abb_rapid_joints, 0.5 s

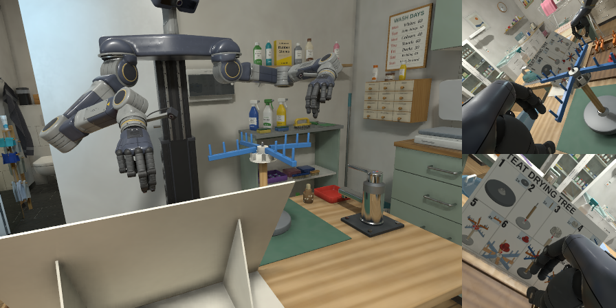R joints 48 52 -80 100 19 -69 47, 574 -170 205, 20 0 -98, 98 -1 20, 16, tips 15 32 124, 23 62 125, 6 62 125, -10 40 66, -21 39 59. L joints 94 84 -86 88 135 -65 -67, 444 376 322, 22 -27 -94, -60 72 -35, 40, tips 15 -19 125, 24 -74 125, 6 -74 125, -10 -40 66, -21 -39 59. Torso joints 711. Base. Camera 1178 -178 402, -92 32 -23, 34 94 -5
T_ROB_R: MoveAbsJ [47.8,52.0,-79.9,100.2,18.6,-68.9,47.2], vmax, fine, tool0;
T_ROB_R: g_MoveTo 15.5;
T_ROB_R: Set_thumb [14.5,31.6,124.0];
T_ROB_R: Set_index [23.4,62.4,125.0];
T_ROB_R: Set_middle [6.2,61.9,125.2];
T_ROB_R: Set_ring [-9.7,40.5,65.8];
T_ROB_R: Set_little [-21.5,39.0,59.3];
T_ROB_L: MoveAbsJ [93.9,83.8,-85.6,87.6,134.7,-65.3,-67.0], vmax, fine, tool0;
T_ROB_L: g_MoveTo 39.6;
T_ROB_L: Set_thumb [15.2,-19.5,124.5];
T_ROB_L: Set_index [23.9,-74.1,125.3];
T_ROB_L: Set_middle [6.5,-73.9,125.0];
T_ROB_L: Set_ring [-9.8,-40.1,66.2];
T_ROB_L: Set_little [-21.5,-39.4,59.3];
Set_torso [710.5];
Set_base [0.0,0.0,0.0];

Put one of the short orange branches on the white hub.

T_ROB_R: MoveAbsJ [54.5,52.7,-83.2,84.3,26.4,-57.2,32.3], vmax, fine, tool0;
T_ROB_R: g_MoveTo 15.6;
T_ROB_R: Set_thumb [14.4,31.6,123.9];
T_ROB_R: Set_middle [6.2,62.6,125.3];
T_ROB_R: Set_ring [-9.8,40.1,65.3];
T_ROB_R: Set_little [-21.3,39.0,59.4];
T_ROB_L: g_MoveTo 39.3;
T_ROB_L: Set_thumb [15.0,-19.5,124.5];
T_ROB_L: Set_index [24.4,-74.3,125.3];
T_ROB_L: Set_middle [5.7,-74.2,125.7];
T_ROB_L: Set_ring [-9.8,-40.4,65.6];
T_ROB_L: Set_little [-21.3,-39.4,59.3];
Set_base [0.1,0.1,0.0];
